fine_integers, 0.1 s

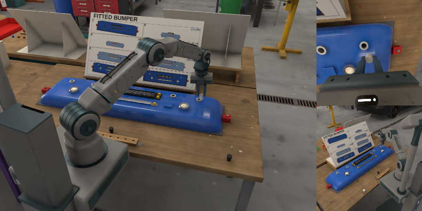R 685 -288 130, 1 -10 -100, 16 -98 10, 23. Base. Camera -504 -559 890, 75 33 -57, 41 -91 0
68523,-28768,13040,30344,2509,-23,2256,0,0,0

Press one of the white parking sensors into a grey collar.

70788,-27267,12524,30234,2508,107,0,2,0,0
